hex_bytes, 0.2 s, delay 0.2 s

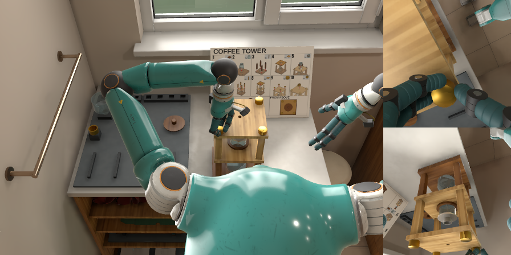R 355 838 763, -51 84 19, -35 0 -94, 126, tips 0 -75 146, 12 74 147, -12 74 147. L 60 865 785, -2 100 3, -54 1 -84, 14, tips 0 16 144, 12 -9 144, -12 -22 147. Base. Camera 1971, -3 74 68, 100 4 0

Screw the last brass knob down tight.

800800800800800800000800800800800800800800800800800800800800800800BE280085B8028007668068007C67F5800800800
